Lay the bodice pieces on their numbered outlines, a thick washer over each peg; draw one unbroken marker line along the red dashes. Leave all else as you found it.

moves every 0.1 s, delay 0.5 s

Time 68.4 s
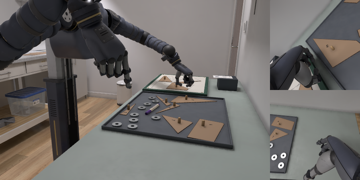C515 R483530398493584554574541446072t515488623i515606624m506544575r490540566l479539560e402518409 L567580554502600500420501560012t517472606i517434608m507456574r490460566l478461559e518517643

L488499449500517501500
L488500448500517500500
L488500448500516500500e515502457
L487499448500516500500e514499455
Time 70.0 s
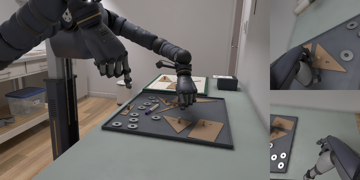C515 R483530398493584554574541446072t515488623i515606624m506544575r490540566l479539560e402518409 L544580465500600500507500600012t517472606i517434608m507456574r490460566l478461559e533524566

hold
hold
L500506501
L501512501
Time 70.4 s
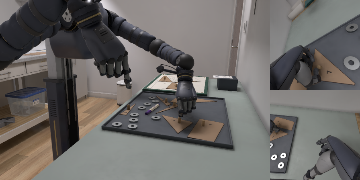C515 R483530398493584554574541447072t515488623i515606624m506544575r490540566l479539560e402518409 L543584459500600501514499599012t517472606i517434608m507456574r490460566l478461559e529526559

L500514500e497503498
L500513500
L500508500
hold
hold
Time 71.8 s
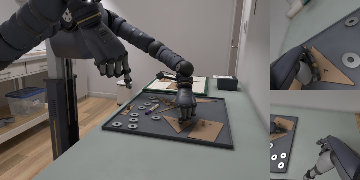C515 R483530398493584554574541447072t515488623i515606624m506544575r490540566l479539560e402518409 L543591459500600500514500599005t517467607i518439608m507456574r490460566l478461559e528528558

Lt501500499i501503499m500500497
Lr500500498l500500498
Lt500498499m500500498
hold
L500499500r500499499
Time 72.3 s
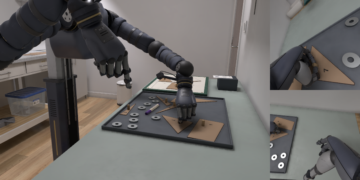C515 R483530398493584554574541447072t515488623i515606624m506544575r490540566l479539560e402518409 L543591459500600500513500599003t517467606i518442608m507456573r490460565l479461559e528528558

L500493500
L500485500
L500474500
L500465501
L501464503
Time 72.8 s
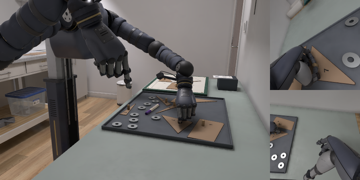C515 R483530398493584554574541447072t515488623i515606624m506544575r490540566l479539560e402518409 L543591459500600500513500599002t518466606i519443608m507456570r490460563l478461557e528528558

L502470507
L504482517e510491520
L507492528499499500500e511496530
L511497540e510501541
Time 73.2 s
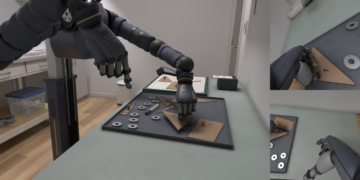C515 R483530398493584554574541447072t515488623i515606624m506544575r490540566l479539560e402518409 L543582459500600500514500599002t518466606i519443608m507456570r490459562l478461557e531523560

L513500549500499501500e508502547
L514501552500499501500e505501550
L513500552500498501500
L513500552
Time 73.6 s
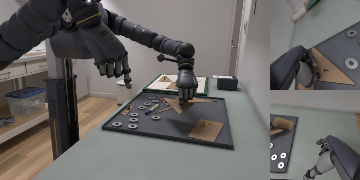C515 R483530398493584554574541447072t515488623i515606624m506544575r490540566l479539560e402518409 L544571465501600500513500599002t518466606i519443608m507456570r490459562l478461557e536520568

L514500551500499500500
L513500551499498500500
L513500552
L514500552500499501500e490493543
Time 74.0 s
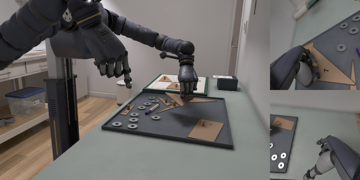C515 R483530398493584554574541447072t515488623i515606624m506544575r490540566l479539560e402518409 L550571486500600499511501599002t518466606i519443608m507456570r490459562l478461557e538520590

L514500552500498501500e489491540
L514500552e486492538
L513501552500499500500e484493536
L513501552500498500500e484491533
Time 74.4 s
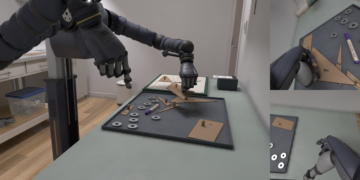C515 R483530398493584554574541447072t515488623i515606624m506544575r490540566l479539560e402518409 L556571508501600498508502600002t518466606i519443608m507456570r490459562l478461557e535520611

L514500552500498501500
L514500552500498501500
L514500551
L513500551500499500500
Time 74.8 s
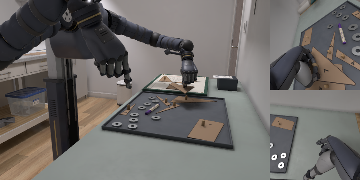C515 R483530398493584554574541447072t515488623i515606624m506544575r490540566l479539560e402518409 L563571531500600497506503600002t518466606i519443608m507456570r490459562l478461557e529516628

L514500552499498500500
L514500552
L513500552500499500500
L513501552500498500500
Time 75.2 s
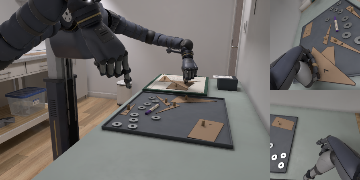C515 R483530398493584554574541447072t515488623i515606624m506544575r490540566l479539560e402518409 L569571554500600497503503600002t518466606i519443608m507456570r490459562l478461557e522513641

L514501551e492492509
L514500550500498500500e496492506
L512501546
L509506537500499501500
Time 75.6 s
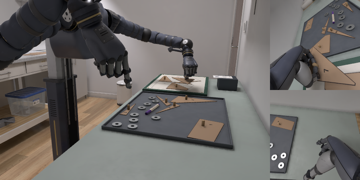C515 R483530398493584554574541447072t515488623i515606624m506544575r490540566l479539560e402518409 L575571577500600495501505600002t518466606i519443608m507456570r490459562l478461557e515510649

L507512526
L504522513
L501528504
L500524500
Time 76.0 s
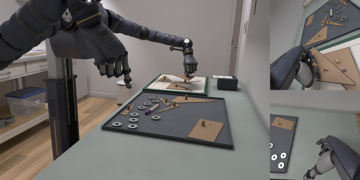C515 R483530398493584554574541447072t515488623i515606624m506544575r490540566l479539560e402518409 L581571599501600495498505600002t518466606i519443608m507456570r490459562l478461557e512507652

L500516501
L500508500
hold
hold
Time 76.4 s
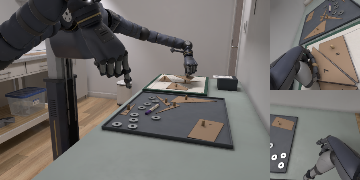C515 R483530398493584554574541446072t515488623i515606624m506544575r490540566l479539560e402518409 L584579608500600494498506600001t518466606i519443608m507456570r490459562l478461557e514511650

hold
L500503500499500499500
L500506499498500499500
L500507499
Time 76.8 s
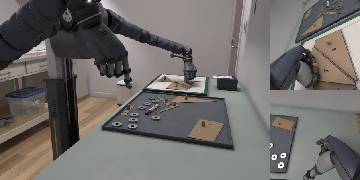C515 R483530398493584554574541447072t515488623i515606624m506544575r490540566l479539560e402518409 L584585608500600495498505600001t518466606i519443608m507456570r490459562l478461557e514513648

L500505500
L500503500
hold
hold
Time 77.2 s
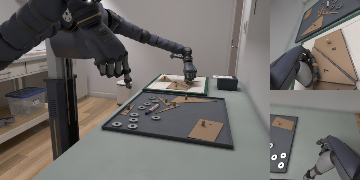C515 R483530398493584554574541447072t515488623i515606624m506544575r490540566l479539560e402518409 L584586608501600493498507600001t518466606i519443608m507456570r490459562l478461557e514514648

hold
Lt499500500i500501499
Lt500500499i500501500
Lt500502500i500499500
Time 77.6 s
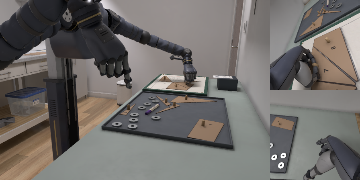C515 R483530398493584554574541447072t515488623i515606624m506544575r490540566l479539560e402518409 L584588608501600493498507600002t517466606i519442608m507456570r490459562l478461557e514515648

Lt501503501i500497500
Lt500504500i500496500
Lt500505501i499493500m500500501r500500501l500500501
Lt500502500m500500502r500500502l500500502
Lt500501500m500500503
Lr500500502
Ll501500501
Lm500500501
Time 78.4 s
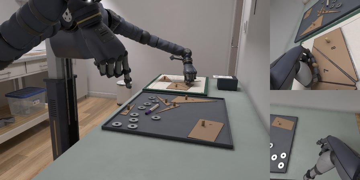C515 R483530398493584554574541447072t515488623i515606624m506544575r490540566l479539560e402518409 L584588608501600493498507600009t518471606i519438608m507456571r490459562l478461557e514515648

Lr500501501
L500501500
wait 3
L499494500
L499488499
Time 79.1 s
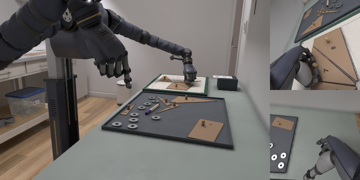C515 R483530398493584554574541447072t515488623i515606624m506544575r490540566l479539560e402518409 L584588608501600493498507600011t518472606i518434608m507456574r490460566l479461559e514515648

L499483496500501500500
L498482490500502500500
L496487479501504500500
L493494468501506500500e506499496
